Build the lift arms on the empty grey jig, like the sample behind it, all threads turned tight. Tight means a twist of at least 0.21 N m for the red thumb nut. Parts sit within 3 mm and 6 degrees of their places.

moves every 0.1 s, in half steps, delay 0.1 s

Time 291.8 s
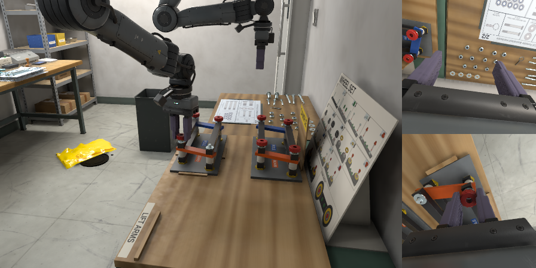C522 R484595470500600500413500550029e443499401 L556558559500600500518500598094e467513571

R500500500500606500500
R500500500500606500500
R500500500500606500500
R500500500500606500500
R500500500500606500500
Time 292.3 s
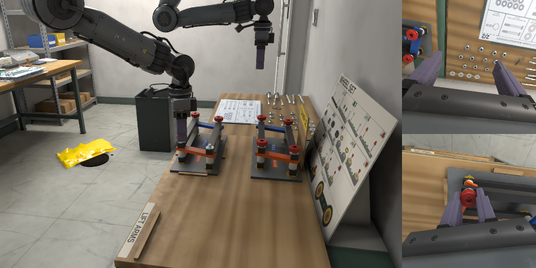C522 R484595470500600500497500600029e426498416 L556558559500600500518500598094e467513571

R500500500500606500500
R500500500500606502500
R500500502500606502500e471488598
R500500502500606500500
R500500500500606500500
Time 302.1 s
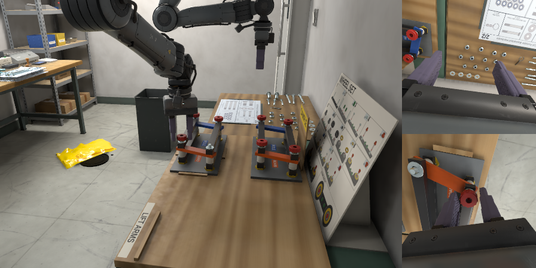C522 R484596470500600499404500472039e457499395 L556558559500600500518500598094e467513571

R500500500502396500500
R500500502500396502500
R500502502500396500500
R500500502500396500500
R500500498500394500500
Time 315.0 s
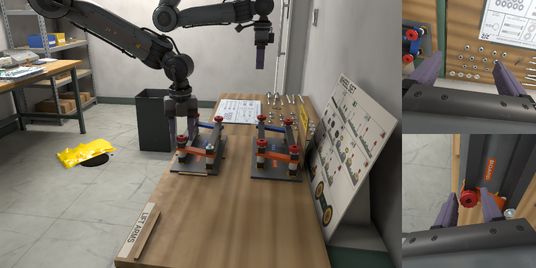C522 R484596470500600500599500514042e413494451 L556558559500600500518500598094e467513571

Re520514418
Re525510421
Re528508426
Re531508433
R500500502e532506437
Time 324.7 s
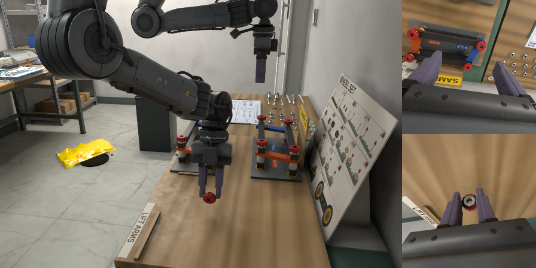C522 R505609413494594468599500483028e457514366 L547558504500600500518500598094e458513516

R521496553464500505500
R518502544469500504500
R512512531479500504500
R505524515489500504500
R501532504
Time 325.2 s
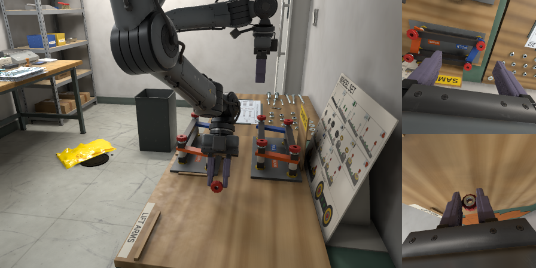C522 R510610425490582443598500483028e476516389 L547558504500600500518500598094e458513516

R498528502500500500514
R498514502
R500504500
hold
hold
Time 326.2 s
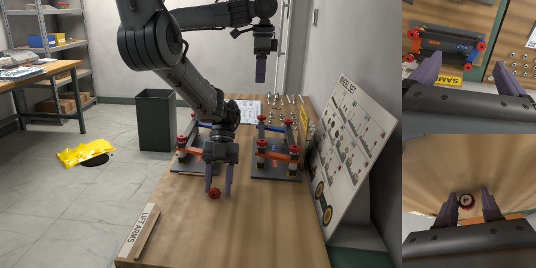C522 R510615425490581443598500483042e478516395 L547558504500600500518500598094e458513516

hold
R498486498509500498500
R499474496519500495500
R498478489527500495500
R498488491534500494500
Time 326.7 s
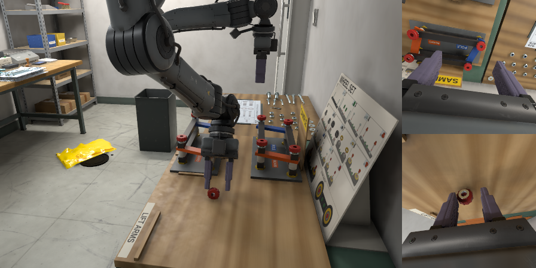C522 R509612424492587451598500483042e475516388 L547558504500600500518500598094e458513516

R497494493536500495500e432498449
R499498494536500495500
R499498494536500493500
R500498492536498493500
R500498492536498495500
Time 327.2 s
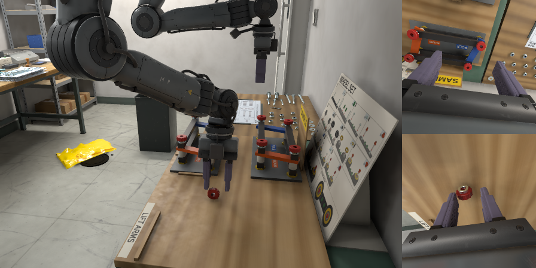C522 R509610422497598483599500483042e456516375 L547558504500600500518500598094e458513516

R499500494536500495500
R499500494536502493500
R500500490536500493500e443488534
R500500490536500493500e461492535
R500498490536500495500e477496534
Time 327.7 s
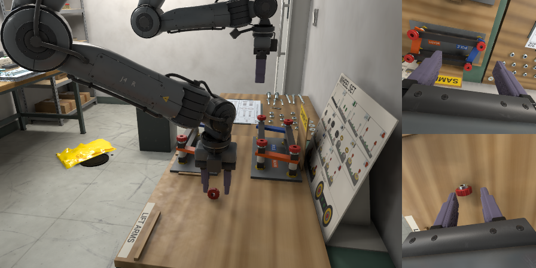C522 R509610420503598517599500483042e435512381 L547558504500600500518500598094e458513516

R498498491536500495500e495500528
R500498492536500495500e508502512
R497498493536500495500
R497498493538500495500
R500496492538500493500
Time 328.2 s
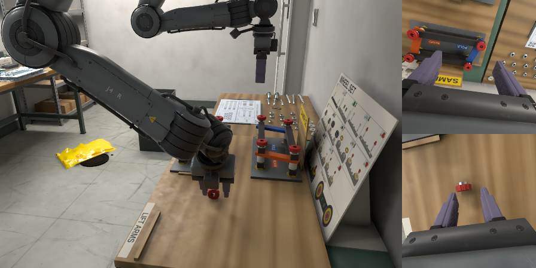C522 R508609418509587549599500483042e434512386 L547558504500600500518500598094e458513516

R500496490536500493500
R498496491536498495500
R498494491536498495500
R500494490531500496500
R500496492525500497500e543502465
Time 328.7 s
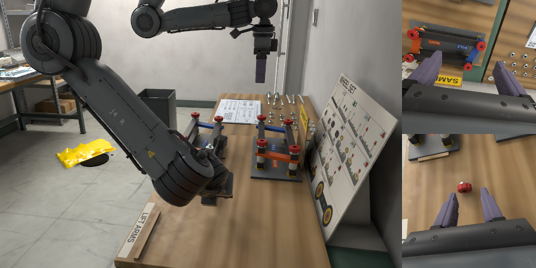C522 R508608415513563577599500483042e447515377 L547558504500600500518500598094e458513516

R499498496514500499500e525500474
hold
hold
hold
hold
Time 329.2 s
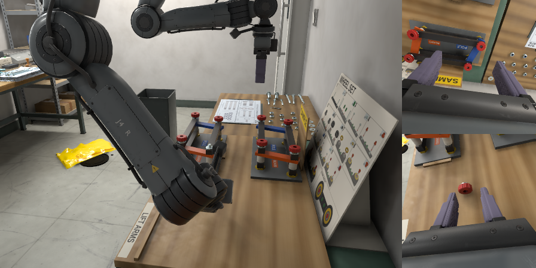C522 R508608415514557581599500483042e451515374 L547558504500600500518500598094e458513516

hold
R493510513
R491520525
R494522529500502500500
R501520527
R501518525
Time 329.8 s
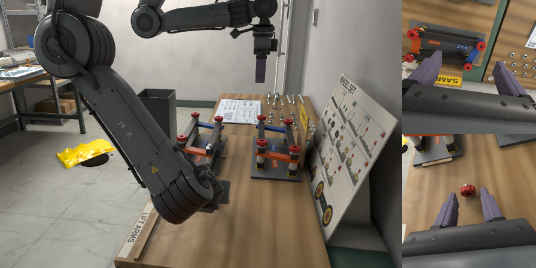C522 R507611419514557581598500483042e451516376 L547558504500600500518500598094e458513516

R502514521
R502508511
hold
hold
R500500500500500500478
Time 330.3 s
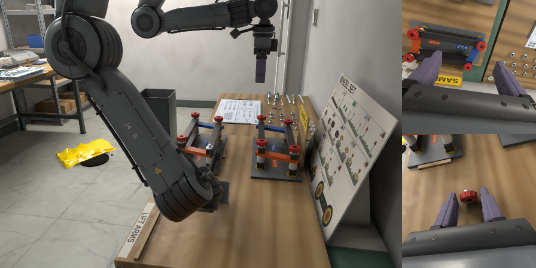C522 R507614423514558581598500482042e454516378 L547558504500600500518500598094e458513516

hold
hold
hold
hold
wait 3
R500480500496500499490
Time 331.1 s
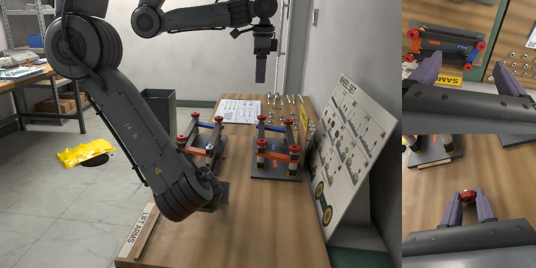C522 R507614423514558581598500482028e454516378 L547558504500600500518500598094e458513516

R500460502492500500500
R498460502481500505500
R502470502471500505500
R504480503466500506500
R504490501464500505500
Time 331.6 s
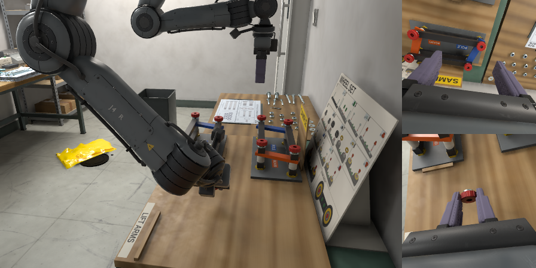C522 R507606423513569572598500483028e440514383 L547558504500600500518500598094e458513516

R504498499464500505500
R502500500466500506500
R502502500466500506500
R502504498464500505500
R502504498464500505500
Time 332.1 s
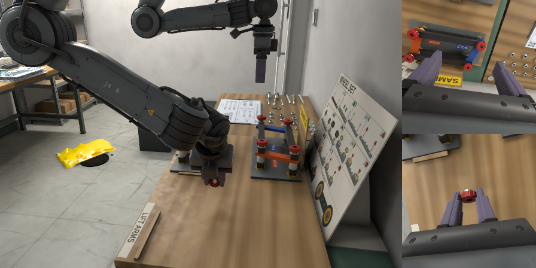C522 R508605423508589545598500483028e431512388 L547558504500600500518500598094e458513516

R502504498464500505500
R502504498464502505500
R502504498464502505500
R500506498464500507500
R500506498464500507500
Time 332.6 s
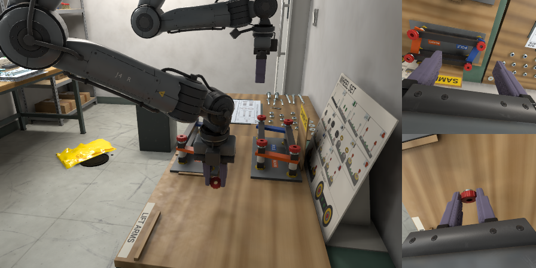C522 R508607423502599510598500482028e437513379 L547558504500600500518500598094e458513516

R502504498466500506500
R500504498466500506500
R500504498464500505500
R500504498464500505500
R502502500466500508500
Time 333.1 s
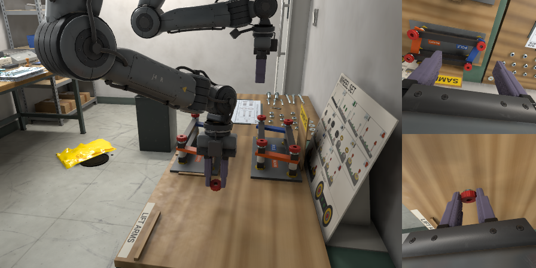C522 R508608423497598480598500482028e454516374 L547558504500600500518500598094e458513516

R502500502466500508500
R502500500466500508500
R502502498466500506500
R500512500475500503500
R500522502487500502500
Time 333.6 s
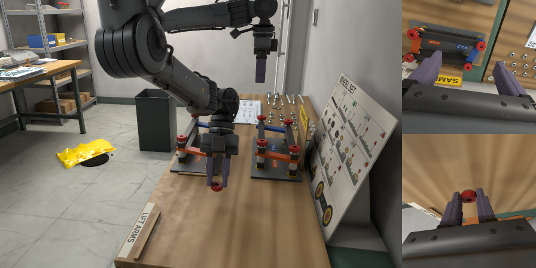C522 R509608422491586449598500482028e473517384 L547558504500600500518500598094e458513516

R498530500496500501500
R500530500500500500514
R500520500500500500500
hold
hold
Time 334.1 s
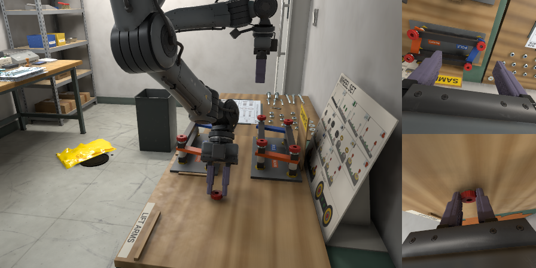C522 R509615422490582444598500482028e475516392 L547558504500600500518500598094e458513516

R500500500
hold
hold
hold
R500480500504498501500
R500462500508494501503
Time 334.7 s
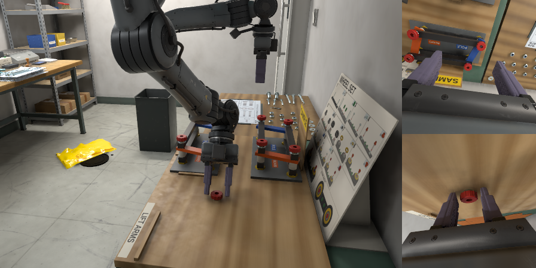C522 R509614422490582444598500483042e475516392 L547558504500600500518500598094e458513516

R501464496516486501500
R502476498524480502500
R500488500526478503500
R500496500526478503500
R500498500526478503500
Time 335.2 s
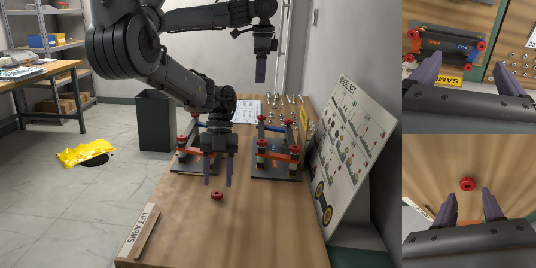C522 R509607422496592460600504499045e469516378 L547558504500600500518500598094e458513516

R500498500526478501500
R500498500526478501500e451492470
R500498500526476503500
R502498502528476503500
R500498502526478501500
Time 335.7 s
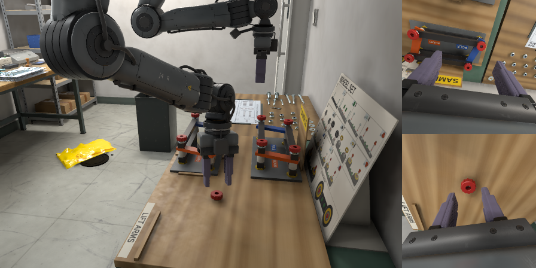C522 R509607422500599484598504522045e456515370 L547558504500600500518500598094e458513516

R498498500522482500500
R500498500518486501500
R500498502512492502500
hold
hold
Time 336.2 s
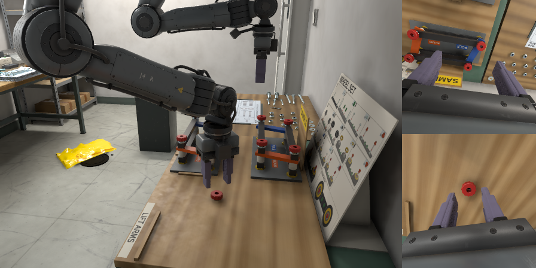C522 R509606423500600500594500535045e444513372 L547558504500600500518500598094e458513516

R500520498e515502495
R500542498498500500500e525504497
R500546498
R500538500
R500522500
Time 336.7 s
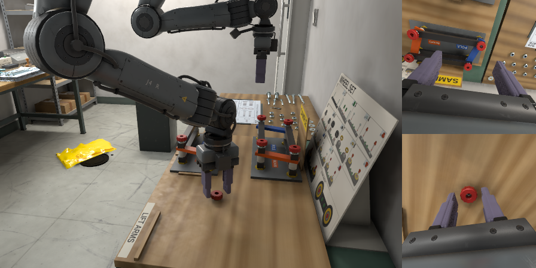C522 R509614422500600499594500535045e448514372 L547558504500600500518500598094e458513516

hold
hold
R500500500500500500476
hold
hold
R500500500
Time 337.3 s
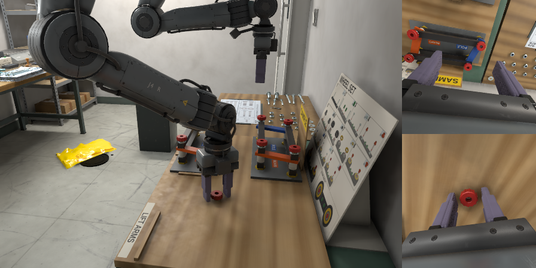C522 R509616422500600500594500534043e449515373 L547558504500600500518500598094e458513516

hold
hold
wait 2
R500476500500500500490
R500450502500498500500
R499430506500488500500
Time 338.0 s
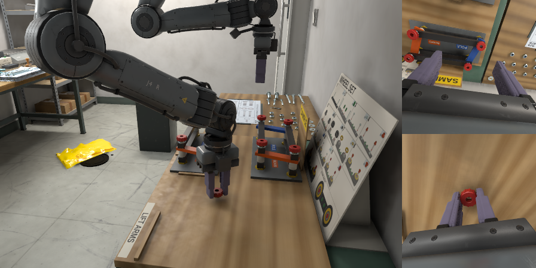C522 R509612422500600500594500535028e449514372 L547558504500600500518500598094e458513516

R498420512500478500500
R499430516500472500500
R498446520500466500500
R500462522500464500500
R500470522500464500500
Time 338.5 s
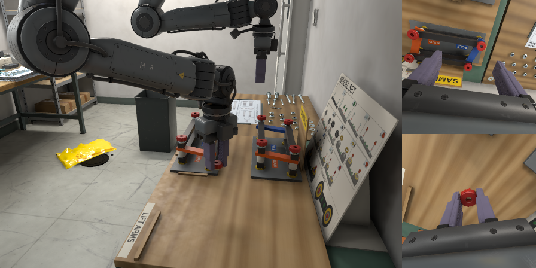C522 R509595426501600500582500557028e444513369 L547558504500600500518500598094e458513516

R500478522500464500500
R498484522500464502500
R498488520500464502500
R500488522500464500500
R500490522500464500500
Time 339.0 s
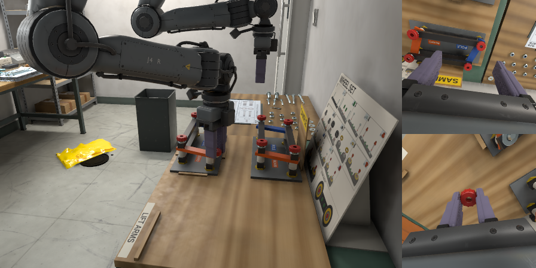C522 R508589432500600500558500581028e447514371 L547558504500600500518500598094e458513516

R498494522500464500500
R498498520500464500500
R500498520500464500500
R500498520500464500500
R498498522500464500500e524506511
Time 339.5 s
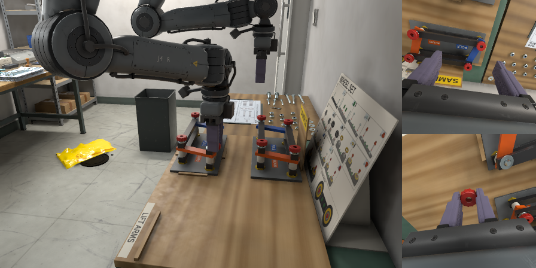C522 R508588438501600500527500596028e452515372 L547558504500600500518500598094e458513516

R498500522500464502500e524506511
R500500520500464502500
R498500522500464500500
R498500522500464500500
R500498520500464500500
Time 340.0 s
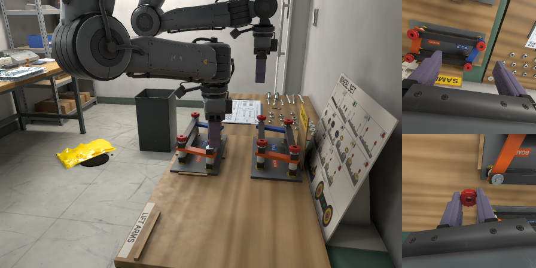C522 R508588444501600499493501600028e458516375 L547558504500600500518500598094e458513516

R498500522500464500500
R498500520500464500500
R500500520500464500500
R500500520500464500500
R500500522500464502500
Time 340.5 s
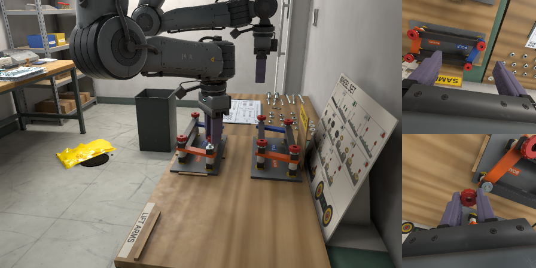C522 R508588450501600500459501591028e463516378 L547558504500600500518500598094e458513516

R498498522500464502500
R498500520500464500500
R500500520500464500500
R498500520500464500500
R498500522500464500500e532498514
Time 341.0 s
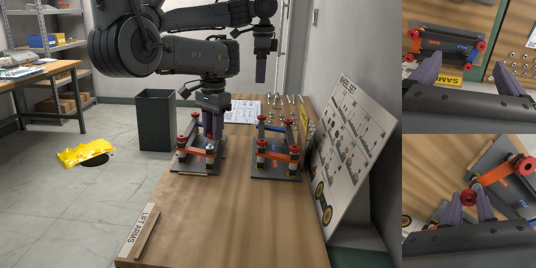C522 R507588455500600500430501572028e469517382 L547558504500600500518500598094e458513516

R498502522500464500500
R500506520500464500500
R498508520500464502500
R499514518502470500500
R499520514500478500500
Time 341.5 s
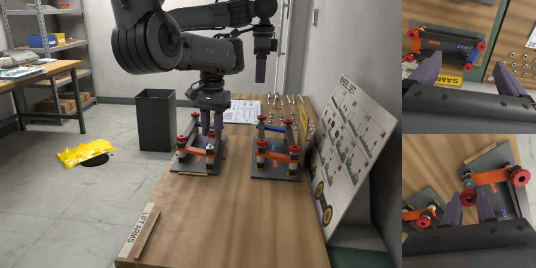C522 R507590462501600500409500542028e480515386 L547558504500600500518500598094e458513516

R501514504500488500500
hold
R498500500
hold
hold
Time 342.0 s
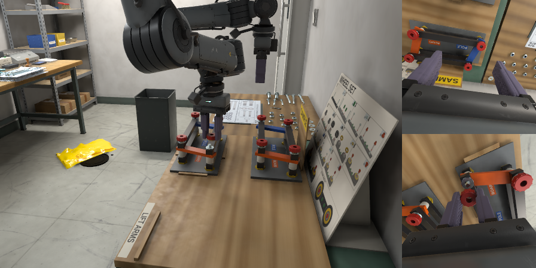C522 R507592463500600500407500537028e482515386 L547558504500600500518500598094e458513516

hold
R498502491
R493504482
R492504480
R494504487
R499506496
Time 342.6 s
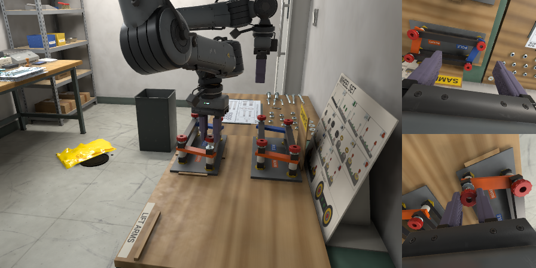C522 R506592460501600500407500537028e481515384 L547558504500600500518500598094e458513516

R500510498
R500510498
R500508500500506502500
R500504500500534500500
R500502500500566500500
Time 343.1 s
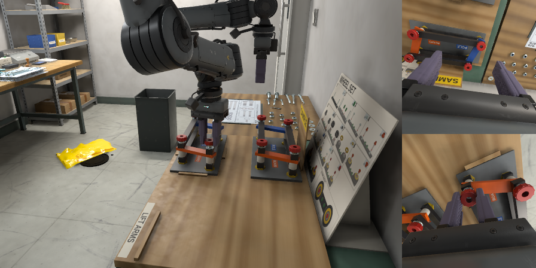C522 R505595459500600500408500538028e482514383 L547558504500600500518500598094e458513516

R500502500500588500500
R500502500500600500500
R500502500500604500500
R500502500502606500500
R500502500500606498500
